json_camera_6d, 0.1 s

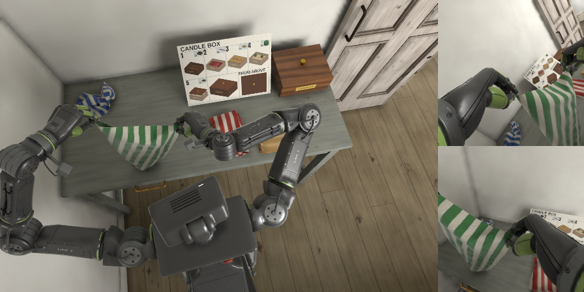R -138 -57 958, -63 21 75, -19 -98 12, 0, tips 17 44 123, 24 55 125, 5 51 123, -10 43 56, -22 41 51. L -367 -73 815, 23 -10 97, -36 91 18, 0, tips 16 -48 121, 24 -52 125, 5 -48 122, -10 -43 56, -22 -42 51. Base. Camera 2052, -2 -36 -93
{"right": {"position": [-0.138, -0.057, 0.958], "rotation": [-0.756, 0.066, -0.652, -0.186, -0.976, 0.116], "gripper": 0.000, "thumb": [0.017, 0.044, 0.123], "index": [0.024, 0.055, 0.125], "middle": [0.005, 0.051, 0.123], "ring": [-0.010, 0.043, 0.056], "little": [-0.022, 0.041, 0.051]}, "left": {"position": [-0.367, -0.073, 0.815], "rotation": [0.902, 0.394, -0.176, -0.364, 0.914, 0.180], "gripper": 0.000, "thumb": [0.016, -0.048, 0.121], "index": [0.024, -0.052, 0.125], "middle": [0.005, -0.048, 0.122], "ring": [-0.010, -0.043, 0.056], "little": [-0.022, -0.042, 0.051]}, "base": [0.000, 0.000, 0.000]}

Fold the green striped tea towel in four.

{"right": {"position": [-0.128, -0.064, 0.939], "rotation": [-0.791, 0.101, -0.603, -0.193, -0.977, 0.090], "gripper": 0.000, "thumb": [0.018, 0.060, 0.115], "index": [0.022, 0.045, 0.122], "middle": [0.005, 0.044, 0.120], "ring": [-0.010, 0.043, 0.056], "little": [-0.021, 0.041, 0.051]}, "left": {"position": [-0.368, -0.071, 0.812], "rotation": [0.922, 0.331, -0.202, -0.304, 0.940, 0.154], "gripper": 0.000, "thumb": [0.018, -0.061, 0.115], "index": [0.021, -0.042, 0.121], "middle": [0.005, -0.044, 0.120], "ring": [-0.010, -0.043, 0.056], "little": [-0.021, -0.041, 0.051]}, "base": [0.000, 0.000, 0.000]}
